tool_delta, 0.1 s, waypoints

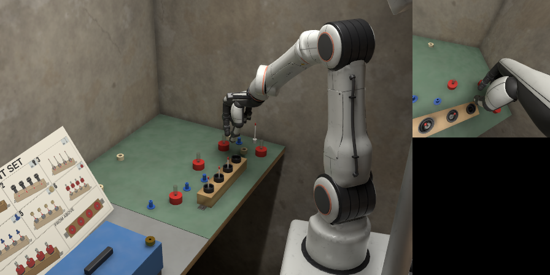R 77 825 1474, -14 99 0, -37 -5 93, 6, tips 21 46 177, 22 86 178, 9 61 105, -14 57 94, -30 55 85. Base. Camera 959, 0 49 87, 100 1 0

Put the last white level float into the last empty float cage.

R494508499498501513499t500499500i500500499m500500500r500500499l500500500 B501500500
